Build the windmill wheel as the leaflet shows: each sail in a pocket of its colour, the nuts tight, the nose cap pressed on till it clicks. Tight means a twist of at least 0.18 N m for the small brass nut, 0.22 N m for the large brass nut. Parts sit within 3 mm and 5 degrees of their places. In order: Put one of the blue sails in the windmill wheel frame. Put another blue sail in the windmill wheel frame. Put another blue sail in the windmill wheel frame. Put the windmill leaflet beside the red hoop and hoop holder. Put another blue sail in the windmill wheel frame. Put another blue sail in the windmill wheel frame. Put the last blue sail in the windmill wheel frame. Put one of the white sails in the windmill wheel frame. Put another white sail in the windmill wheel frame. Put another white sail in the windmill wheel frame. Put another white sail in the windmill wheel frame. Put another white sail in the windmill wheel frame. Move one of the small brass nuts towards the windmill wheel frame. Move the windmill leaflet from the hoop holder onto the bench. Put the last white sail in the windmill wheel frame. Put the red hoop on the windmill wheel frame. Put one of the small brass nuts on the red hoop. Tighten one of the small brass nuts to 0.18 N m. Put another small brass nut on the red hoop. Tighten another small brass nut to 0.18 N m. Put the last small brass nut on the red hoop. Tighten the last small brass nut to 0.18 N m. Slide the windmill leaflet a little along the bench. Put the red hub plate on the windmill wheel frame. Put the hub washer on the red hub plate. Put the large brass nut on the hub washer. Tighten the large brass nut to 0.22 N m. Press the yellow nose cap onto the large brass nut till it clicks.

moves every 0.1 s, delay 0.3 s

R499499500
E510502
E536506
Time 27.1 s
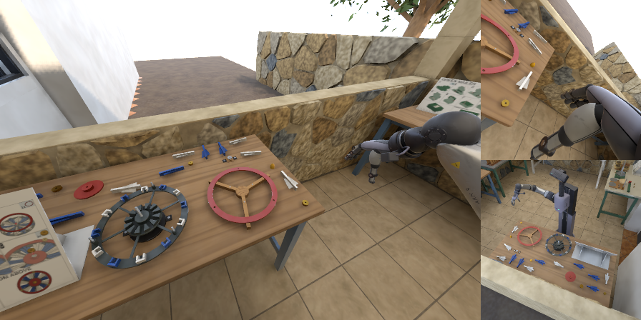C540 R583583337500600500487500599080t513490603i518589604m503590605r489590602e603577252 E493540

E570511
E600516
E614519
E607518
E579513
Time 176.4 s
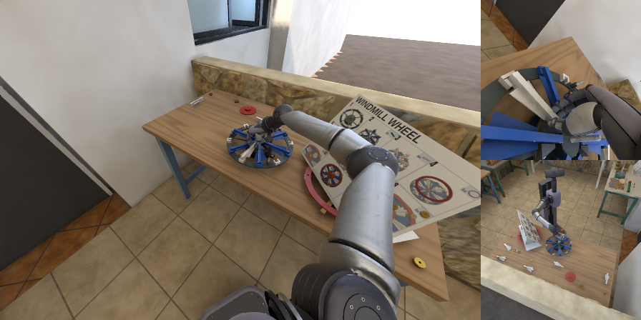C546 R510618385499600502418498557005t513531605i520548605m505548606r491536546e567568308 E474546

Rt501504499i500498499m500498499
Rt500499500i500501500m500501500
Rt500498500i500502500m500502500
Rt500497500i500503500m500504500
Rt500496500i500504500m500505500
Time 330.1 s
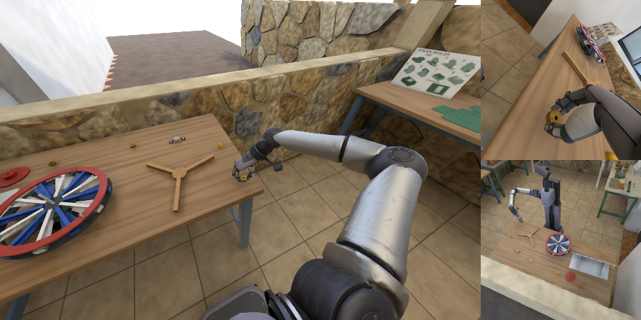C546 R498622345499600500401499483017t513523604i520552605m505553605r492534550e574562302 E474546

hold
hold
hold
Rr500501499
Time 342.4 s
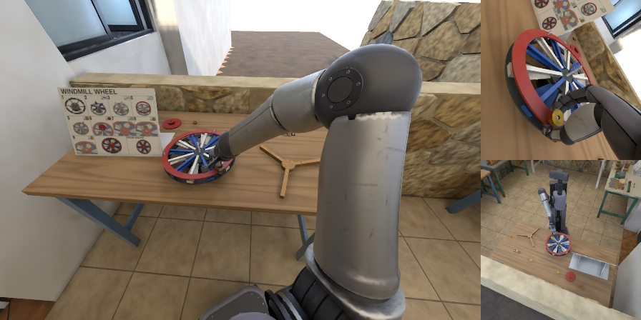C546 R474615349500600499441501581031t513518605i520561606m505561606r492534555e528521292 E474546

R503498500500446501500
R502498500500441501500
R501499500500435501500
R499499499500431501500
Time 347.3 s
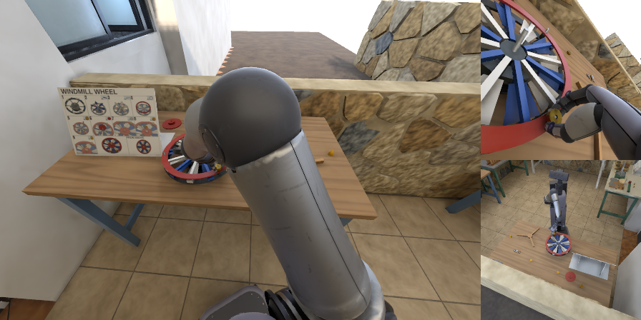C546 R474615350499600500565501576017t513523604i520554605m505553605r492536547e496526285 E474546

R498499499499571500500
R499499499499570500500
R499499499499554499500
R499499499499532499500
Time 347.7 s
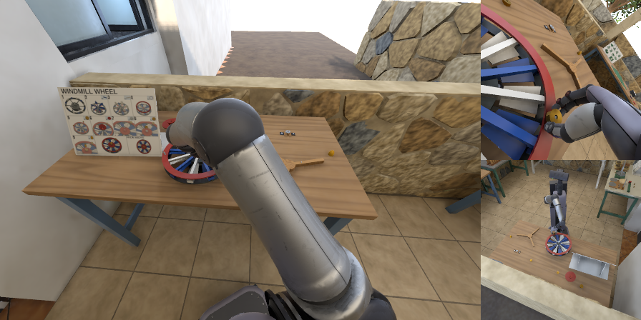C546 R474615349499600501600501505017t513523604i520554605m505553605r492536547e491539294 E474546

hold
R499499499500504500500
hold
hold
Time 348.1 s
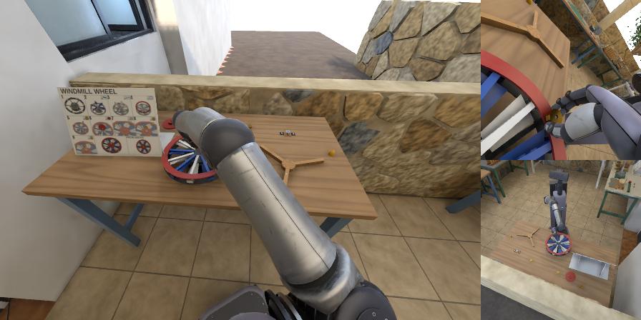C546 R474615349500600500587500450017t513523604i520554605m505553605r492536547e490547300 E474546

Rt502512497i499494498m500496498
Rt500503500i500498500m500499500
Rt500499500i500501500m500501500
R500499499500497500500t500497500i500502500m500502500
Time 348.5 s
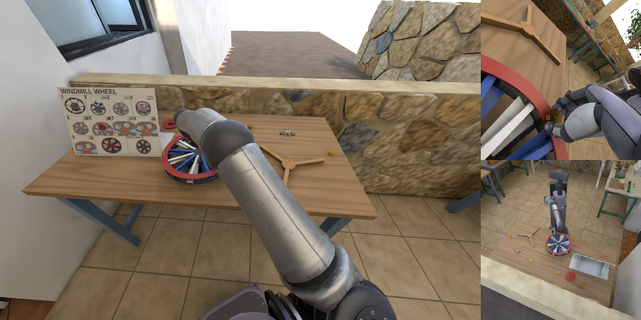C546 R474614349500600500586500449019t513523605i521555605m505554606r492536547e490547300 E474546

R500499499500479500500t500496500i500503500m500503500
R500499499500459500500t500495500i500505500m500507500r500500501
R500499499500444500500t500497500m500507500r500499504e502466476
R500498499500437500500i499503500m500504500r500499505e510462476
R500499499500435500500r500500505
R499499499500434500500r500499505e518463475
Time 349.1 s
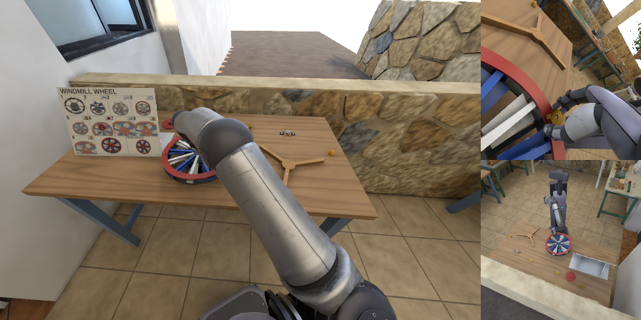C546 R474615349499600500596501473028t513518605i521559605m505559606r492536547e489541295 E474546

R499499499501434500500
R499498498501435500500e526468480
R499499498500435500500r500500501
R499499498500435500500
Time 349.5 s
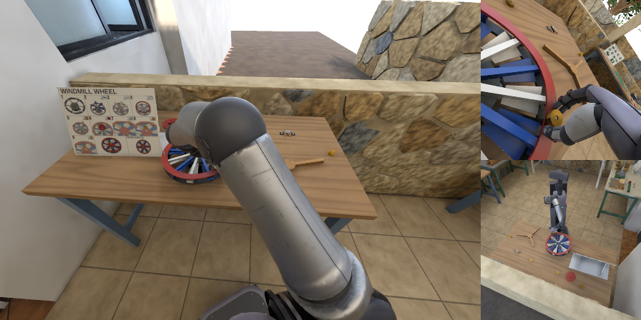C546 R474615350499600500589501545031t513517605i520561605m505562606r492534554e495529288 E474546

R499500499500435500500e535481495
R499499499500435500500m500499500
R499500498500435500500
R499500498499436501500
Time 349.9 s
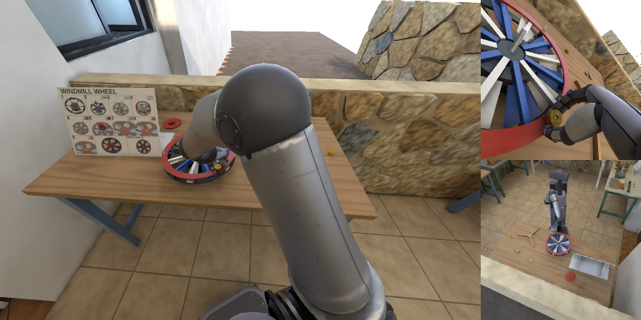C546 R474614350500600500535500594031t513517605i520561605m505562606r492534555e505521283 E474546

R499500498499439501500
R499500499500444501500
R500499501501448501500
R500499501501450500500
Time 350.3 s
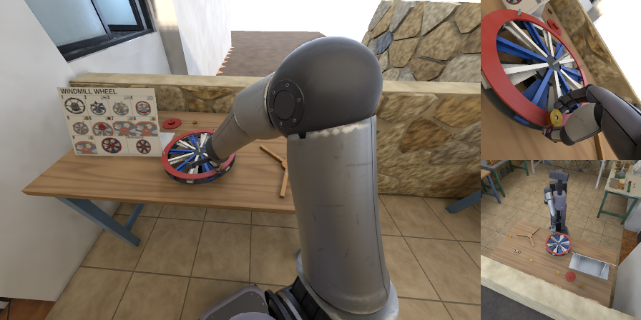C546 R474614349501600499463501593031t513517605i520561605m505561606r492534555e524520290 E474546

R501498501500449500500
R502498500500446500500
R502499500500443501500
R501499499500453502500
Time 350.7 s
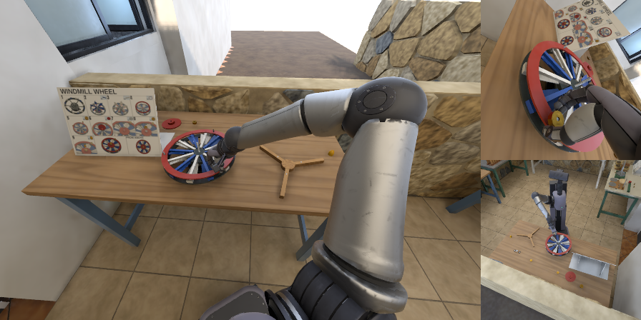C546 R473615349501600499417501556031t513517605i520561605m505561606r492534555e552541305 E474546

R500499499500470502500
hold
hold
hold
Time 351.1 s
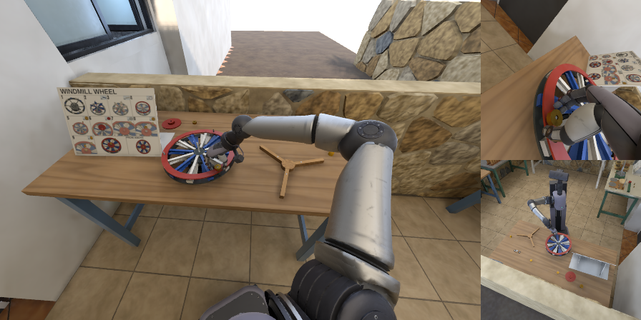C546 R474615349501600499400501502031t513517605i520561605m505561606r492534555e556556311 E474546

R499499499
hold
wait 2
R499499500
hold
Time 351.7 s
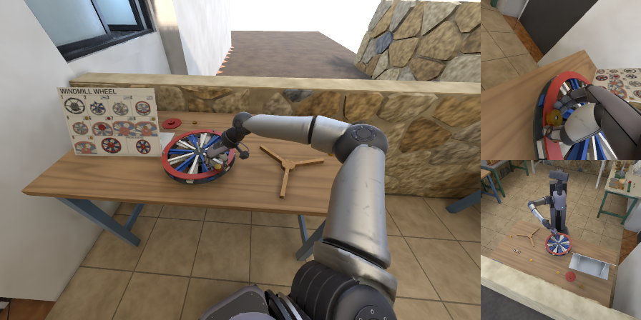C546 R474614349500600499400500495031t513517605i520561605m505561606r492534555e556556312 E474546

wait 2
Rt500506500i500495500m500494500
R499500499501501500500
Ri500494500m500494500
Rt500500499i500494500m500494500
Ri500494500m500494500
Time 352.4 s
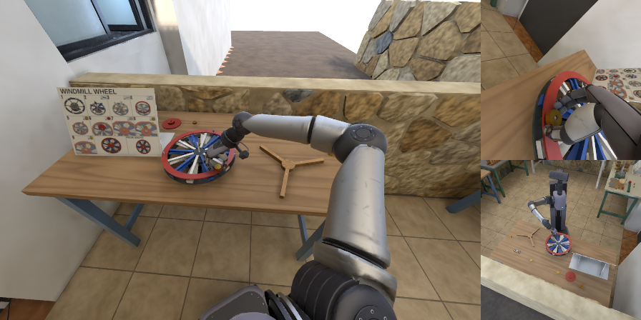C546 R474614349500600499400500495024t513520605i520558606m505557606r492534555e556556312 E474546

Ri500494500m500496500
Rt500506499i500498499m500498498
R500499499500503500500t501514497i499497498m500496497r500500498
R501499499500519499500t502520495i499494497m499493496
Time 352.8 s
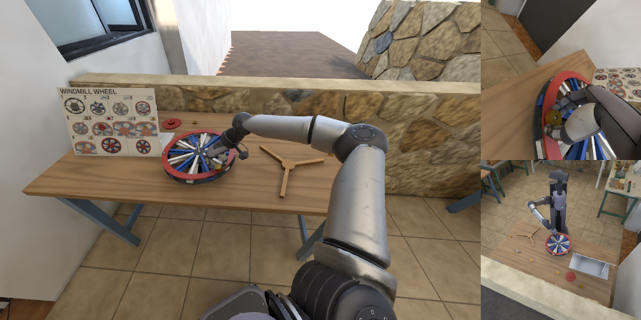C546 R473614349500600500400500496020t512519604i520552606m505552606r492534555e556556312 E474546

R500499499500538499500i499492497r500500497e505474487
R498499498500551499500m499492497
R497499497500555500500r500500498e467429472
R498499498500553501500r500500498
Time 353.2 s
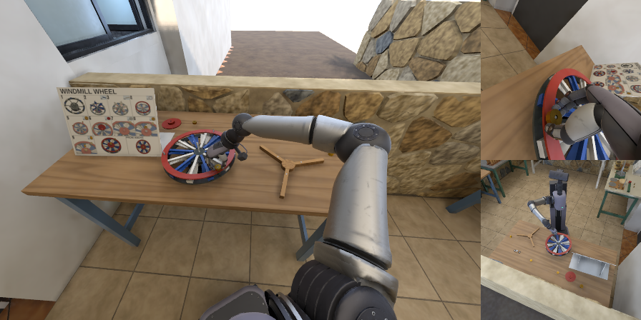C546 R474615349501600500400501506017t512522604i520553605m505552605r492534553e556555311 E474546

R499499498501551501500t505517495r500500498
R500499499501548500500
R501498499501550500500t507518495r500500498e386456440
R500498499501555500500
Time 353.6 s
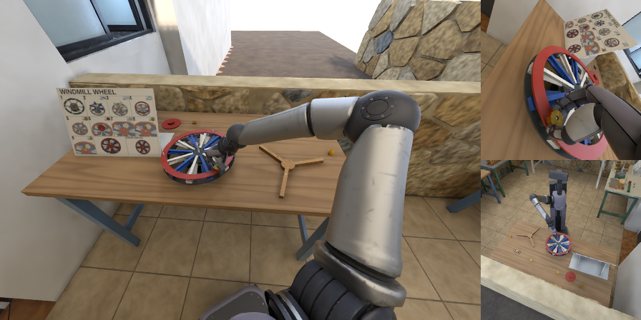C546 R473615349501600499425501567017t509522604i520551605m504552605r492534550e541529300 E474546

R500499499501560500500
R499499499501564500500t505516495r500501499
R498499498501565500500e459513490
R498500498500566499500e478516509
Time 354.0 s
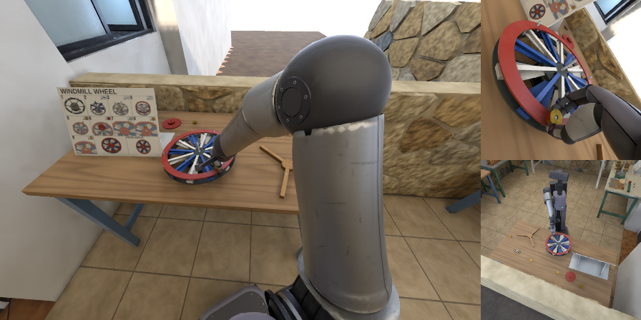C546 R474615349500600499468501595017t511523604i521553605m504552605r492534549e515518285 E474546

R498499499500566499500i498491497r500501499e486519521
R498499499500566499500e487525527
R498499498500566500500e487529530
R498500498500566500500
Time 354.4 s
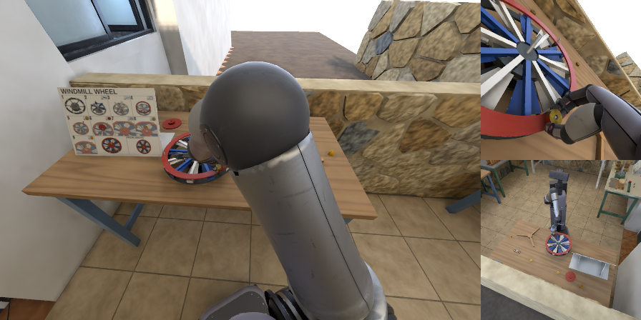C546 R474615350500600499539501592017t512522604i521553605m504552605r492535548e498521279 E474546

R498500498500566500500
R498499498499566500500e487539530
R498499498499566500500
R498500499499566500500
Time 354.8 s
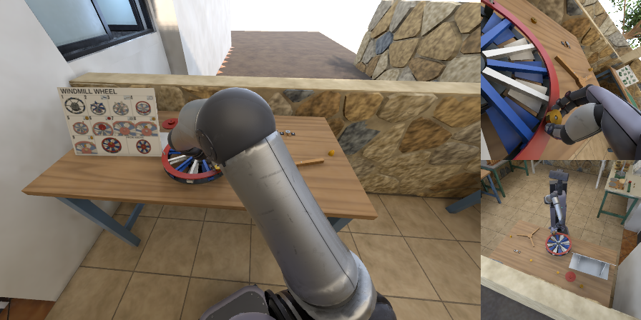C546 R474615350499600500591500540017t512522604i520552605m504551605r492536547e494530288 E474546

R498500499499554500500
R498499499499534500500
hold
hold
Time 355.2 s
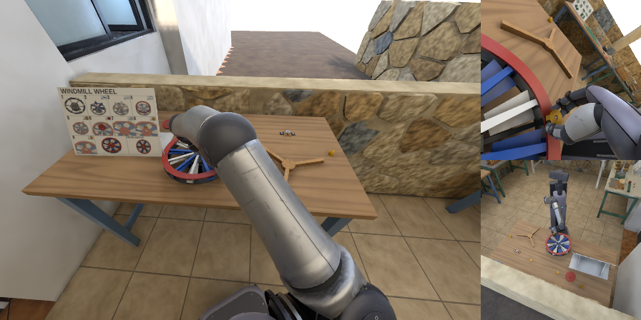C546 R474615349500600501595500467017t512522604i520553605m504552605r492536547e491542297 E474546

hold
hold
Rt502508498i499495498m500496498
Rt499500500i500499500m500499500
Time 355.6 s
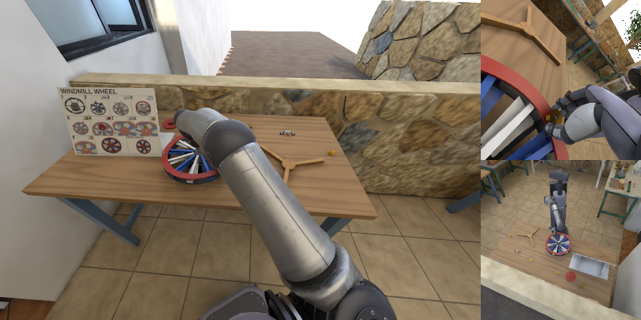C546 R474615349500600500586500448018t512522604i520554605m504553606r492536547e491547301 E474546

Rt500498500i500501500m500501500
R499499499499497501500t500497500i500503500m500503500
R499500499499479501500t501497500i500504500m500504500
R499500499500459500500t501495500i500506500m500508500r500499502
R499500498500443500500t501498500r500499504e498466473
R499499498500437500500m501504499r500499504e508462475
R500498498500435500500r500499505
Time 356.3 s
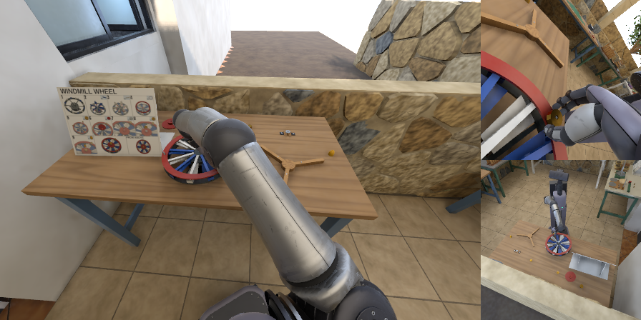C546 R474615349499600500594501465027t512518604i520558605m504557606r492536547e490544298 E474546

R500499499500435500500r500499504e520463478
R499499499500435500500r500499504
R499499499500435500500e527469482
R499499499500435500500
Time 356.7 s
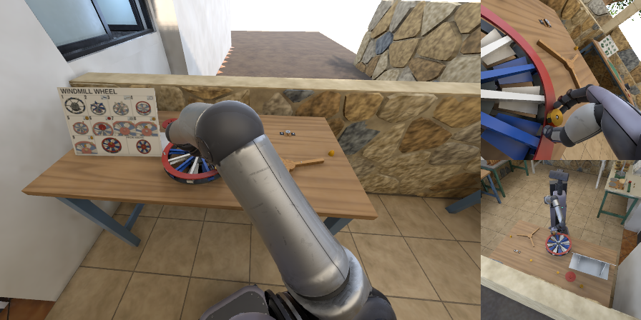C546 R474615350500600500593500536031t513517604i520561605m505561605r492534553e494532290 E474546

R499499498500435500500e534476489
R499499498500435500500
R498499498500435501500
R499499498500435501500e545491509
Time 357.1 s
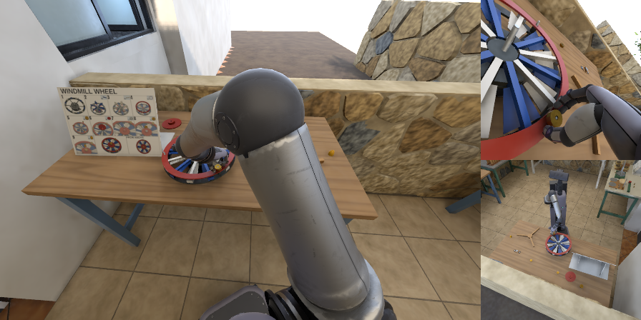C546 R474615350501600500544500590031t513517604i520561605m505561605r492533556e503522285 E474546

R499500498500436501500
R499500498500441501500
R499500499500447500500
R499499500500451500500
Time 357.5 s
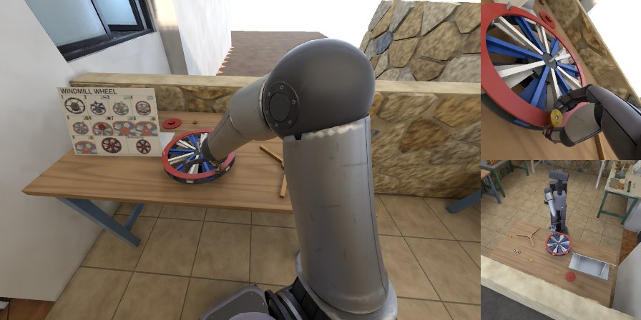C546 R474615350501600500481501598031t513517604i520561605m505561605r492533556e512519285 E474546

R500499500500451500500
R501499501500451501500
R502498501501460501500
R503498501501475501500
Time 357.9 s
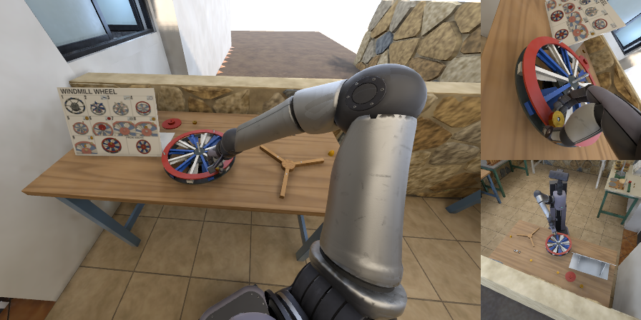C546 R473615349501600499423501564031t513517604i520561605m505561605r492533556e545533302 E474546

R501498499501488501500
hold
hold
hold
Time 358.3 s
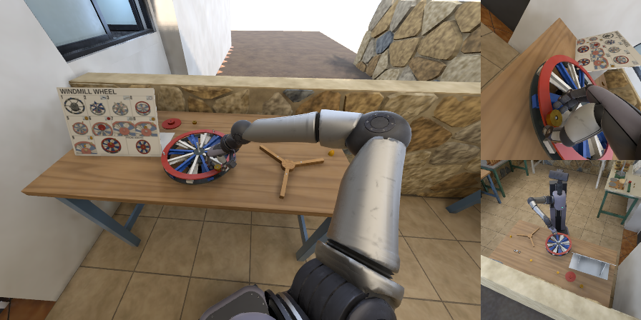C546 R474615349500600500406500534031t513517604i520561605m505561605r492533556e557548307 E474546

Rt500504500i500495500m500496500
hold
R499500499i500495500m500496500
Rt500503500i500495500m500496500
Rt500503500i500495500m500496500
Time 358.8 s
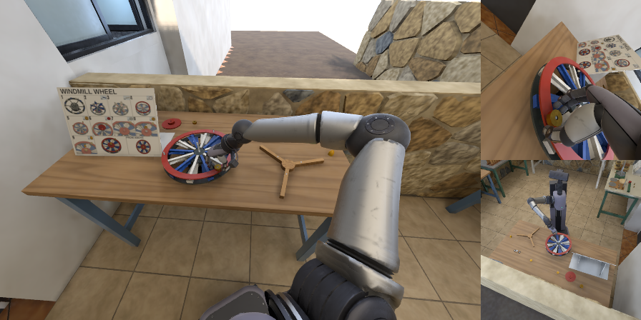C546 R474615349500600500405500533030t513518604i520560605m505561605r492533556e557548308 E474546

Rt500498500i500495500m500496500
Rt499500500i499499500m500501500
R500500499500503499500t501511497i499495498m500496498r500501499
R499500499500517499500t502521494i498490496m500491496r500500497
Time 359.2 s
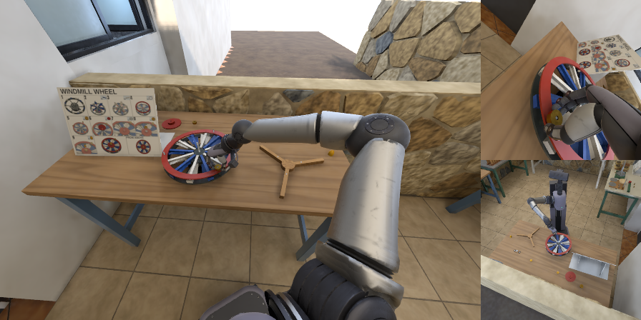C546 R473615349500600500405500533021t513521604i521553606m505555605r492533556e557548308 E474546

R498500499500534499500t502516496i499491497m500493497e461443479
R498500499500545500500t502516496i498491497m499493498
R500499499500548500500t503519494i498491497m499492497r500500498
R501499500500547500500t505523492i498490496m499490496r500500498e393439444
